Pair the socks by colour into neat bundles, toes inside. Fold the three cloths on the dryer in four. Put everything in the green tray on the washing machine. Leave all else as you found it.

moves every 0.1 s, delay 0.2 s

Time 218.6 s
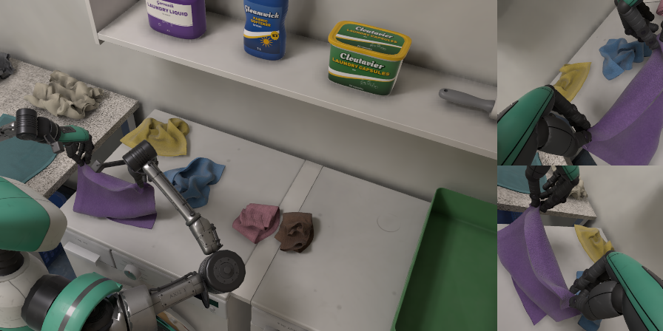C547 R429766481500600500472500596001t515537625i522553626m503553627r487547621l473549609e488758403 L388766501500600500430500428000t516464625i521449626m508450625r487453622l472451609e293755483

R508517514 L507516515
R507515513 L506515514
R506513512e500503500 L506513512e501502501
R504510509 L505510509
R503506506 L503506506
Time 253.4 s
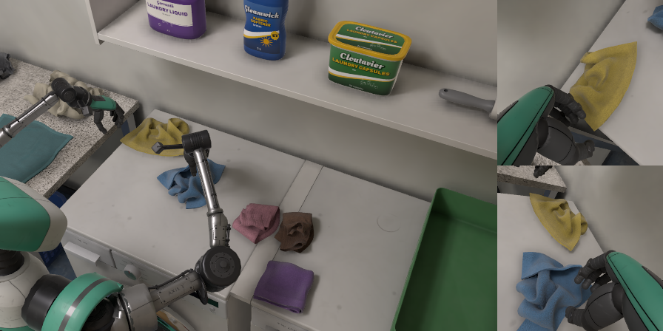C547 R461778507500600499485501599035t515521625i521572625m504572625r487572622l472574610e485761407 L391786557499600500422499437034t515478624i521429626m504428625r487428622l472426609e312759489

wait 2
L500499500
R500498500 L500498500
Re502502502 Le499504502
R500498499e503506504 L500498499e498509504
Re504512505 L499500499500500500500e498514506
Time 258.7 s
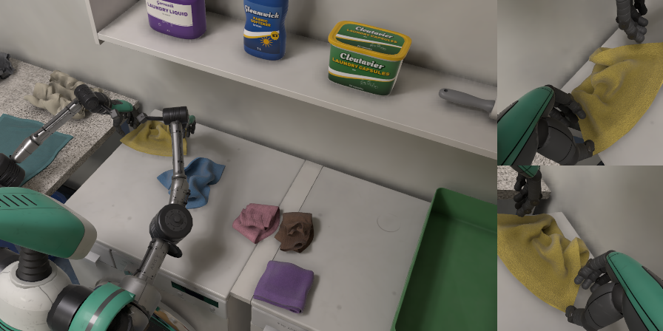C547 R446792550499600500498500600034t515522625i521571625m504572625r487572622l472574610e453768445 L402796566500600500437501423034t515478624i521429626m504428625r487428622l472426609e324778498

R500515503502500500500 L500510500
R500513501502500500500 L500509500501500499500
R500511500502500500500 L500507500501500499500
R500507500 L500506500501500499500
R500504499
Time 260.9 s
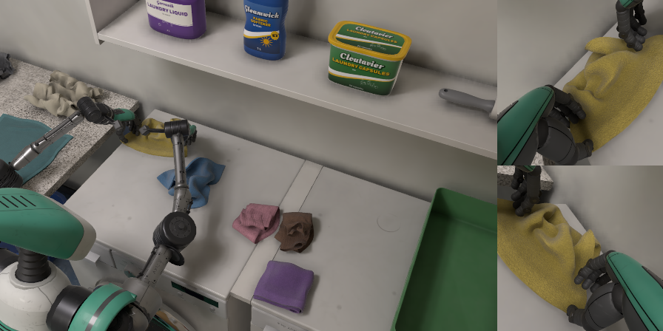C547 R446804552499600504499496600032t514524624i521571625m504572625r487572622l472574610e455776445 L403804566503600504439505421032t514476624i521429626m504429625r487428622l472426609e321783498

Lt502504501
Rt502496501
Lt501505501
Li499500500
hold
Rt503496501
Rt501500501i500498500m500497500r500497500l500498500 Lt501501501i500503500m500502500r500504500l500503500
Rt501503500i500495500m500495500r500495500l500496500 Lt500497500i500505500m500504500r500506500l500505500
Rt500504500m500495500r500495500l500495500 Lt500496500i500505500m500505500r500506500l500505500
Rt500505500i500495500m500495500r500495500l500495500 Lt500495500i500506500m500505500r500506500l500505500
Ri500495500m500495500r500495500l500494500 Li500506500m500505500r500506500l500505500
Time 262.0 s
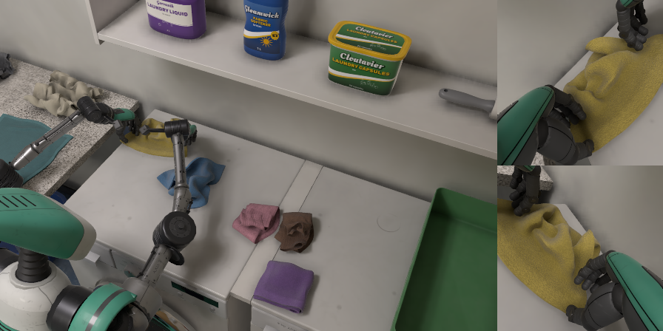C547 R446804552499600504499496600029t514524624i521569625m504568625r487568622l472572610e455776445 L403804566503600504438505421029t515476624i521432626m504432625r487432622l472429609e321783498

Rt501505500i500495500m500495500r500495500l500494500 L501506502t501496500i500506500m500505500r500506500l500506500
Rt501505500i500495500m500495500r500495500l500494500 Lt501495500i500506500m500505500r500506500l500506500
Rt501505500i500495500m500495500r500495500l500494500 Li500506500m500505500r500506500l500506500
Rt501505500i500495500m500495500r500495500l500494500 Lt500495500i500506500m500505500r500506500l500506500
Rt500506500i500495500m500495500r500495500l500494500 Lt500495500i500507499m500505500r500506499l500506500
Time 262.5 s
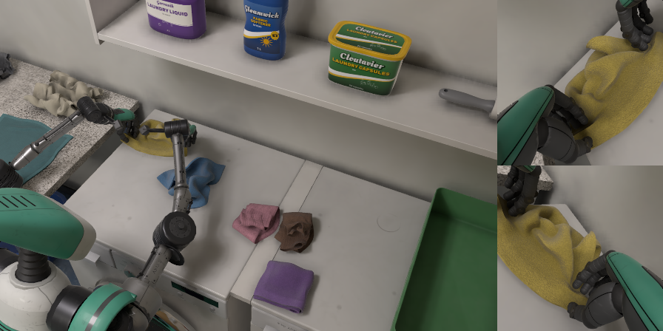C547 R446804552499600504499496600018t514528625i521562625m504561625r487562622l472563610e455776445 L403804566503600504439505421017t515471624i521440626m504439625r487440622l472437609e321783498

Rt500506500i500494500m500495500r500495500l500494500 L500507501t500495500i500507499m500505500r500506499l500506500
Rt500506500i500494500m500495500r500495500l500494500 Lt500495500i500506499m500505500r500506500l500506500
R501506501t500506500i500494500m500495500r500495500l500494499 Lt501494500i500505499m500505500r500505500l501506500
R501507501t500507500i500493499m500494500r500495500l501495499 L500507502t501497500i500505499m500505500
Rt500502499i500493498m500494499r500495500 L500507502t501498499m500506499
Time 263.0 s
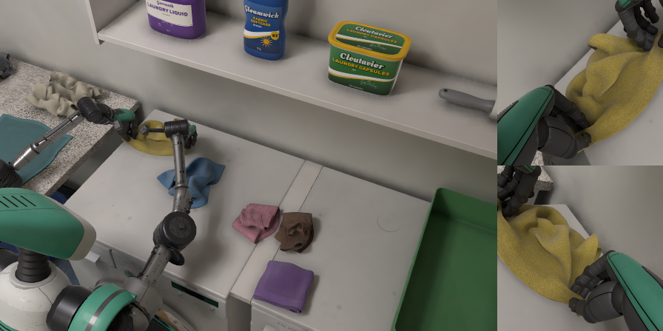C547 R446804552499600504499496600004t515535625i521555626m504554626r487554622l472554610e455776445 L403804566503600504439505421004t514466625i521448626m504446625r487450622l472447609e321783498

R501507502t501514496i499491497m500496498l500499500 Lt500494499i500503499m500502499
Rt503529489i498484494m501492496 Lt502479493i499510496m500505497
R501506501t505542480i497478490m501489494 Lt504465485i498517492m501508495
Rt506545476i497476488m501488493 L500506502t506457478i497523489m501511494
Rm502488493 Lm501511494
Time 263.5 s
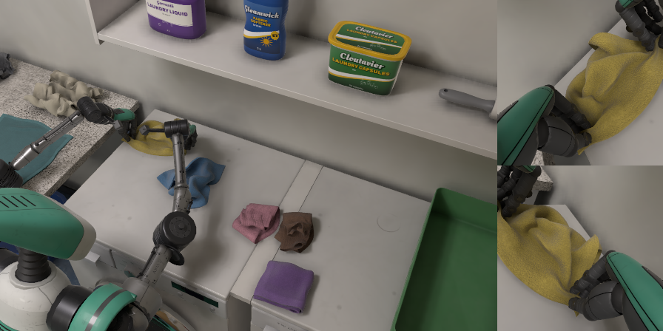C547 R446804552499600504499496600001t515535626i522551626m504551626r487547622l473549609e455776445 L403804566503600504439505421001t515465625i522449626m504449626r487453621l473451609e321783498

L500506502t506459478
L500507502i497524488
Lm501512494
hold
hold
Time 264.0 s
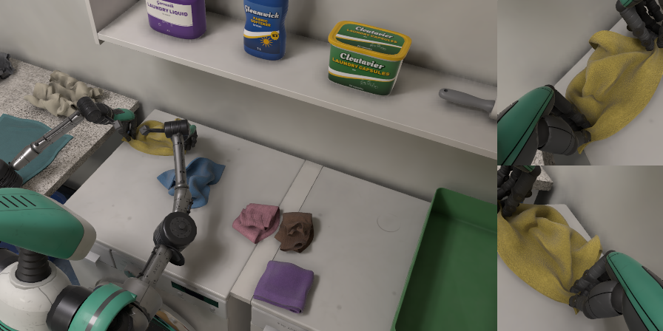C547 R446804552499600504499496600000t515537625i521552626m503550626r487547622l472549609e455776445 L403804566503600504439505421000t515463625i522448626m505449626r487453621l473451609e321783498

hold
R500502501 L501503501m496511494
R500498499499501500500 L501498500499501501500
R500491497498501499500 L500490499498501502500
R499483493498501499500 L499482497498501502500t506459478
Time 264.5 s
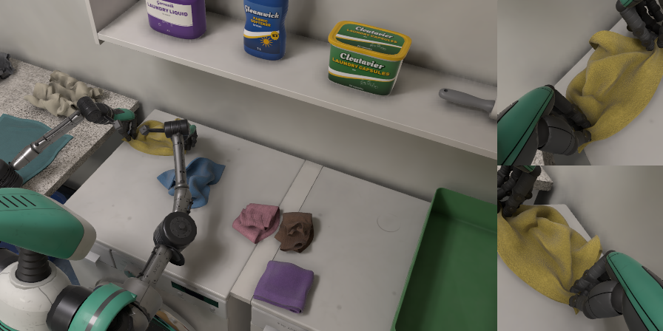C547 R446804552499600504499496600000t515537625i521552626m503550626r487547622l472549609e455776445 L403804566503600504439505421000t515463625i522448626m504449626r487453621l473451609e321783498

R497476490498502500500 L498475494498501502500
R497474488498502500500 L497474493498501502500
R496475487498502500500 L496475492499501501500t506458478i496525488m503512494
R496478486499502500500 L496477491
R496478484 L494478489500502500500
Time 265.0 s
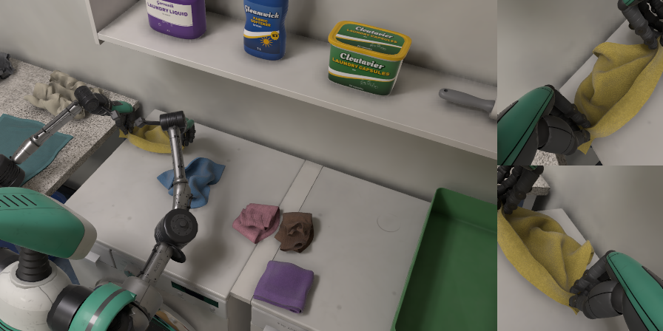C547 R445794548500600501502499600000t515537625i521552626m503550626r487547622l472549609e456772444 L402794564500600500437500422000t514462625i522448626m502450625r487453621l473451609e324778498

R495479482500502500500 L494478487t507458477i496526487m504513494
R494479481 L492479485
R492480480499502500500 L492480483500501500500
R492480480 L491481482
R492481479499502500500e510493493 L491482482499502501500
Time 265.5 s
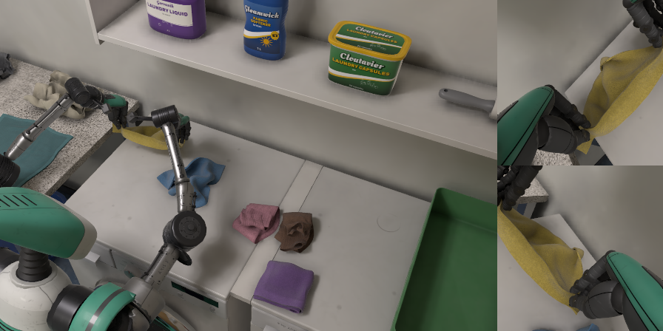C547 R443783539500600501505499600000t515537625i521552626m503550626r487547622l472549609e462770441 L399783558500600500436500423000t514462625i522448626m501450626r487453621l473451609e321775498

R492482479e510493493 L491482482e490492498
R492482479500501500500 L492482482500501500500e489492498
R491483479500501500500 L491483482500501500500
R491483479 L491483481
R491483479499501500500 L490483481
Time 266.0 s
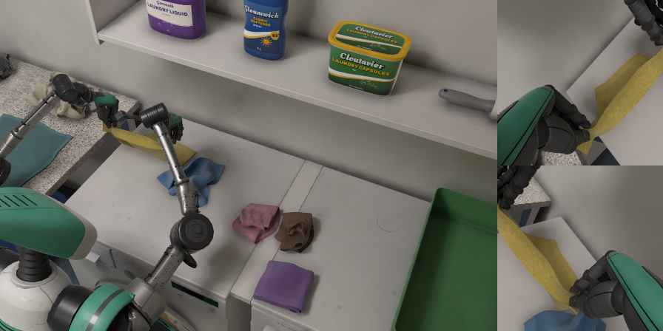C547 R438773528500600501508499600000t515537625i521552626m503550626r487547622l472549609e468767437 L394773548500600500434500425000t514462625i522448626m501450626r487453621l473451609e315771497

R491484479 L490484480500501500500
R490484478500501500500 L490485480
R490485478500501500500 L489485480
R491486479 L490486481
R492489482499501501500 L491489482
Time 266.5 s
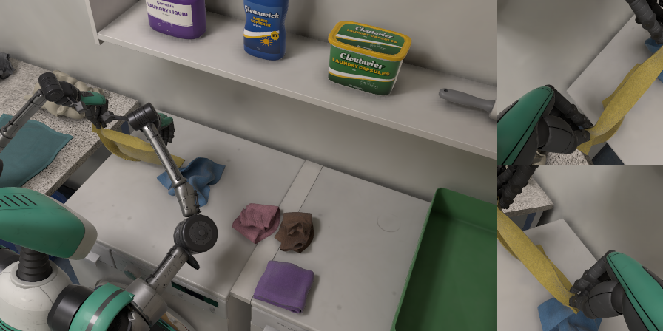C547 R434766518501600501510499600000t515537625i521552626m503550626r487547622l472549609e470765435 L390766539500600500433500426000t514462625i522448626m501450626r487453621l473451609e312770496

R494492486 L494492486
R495495490499501500500 L496494491
R497497495 L498497495
hold
L499500500
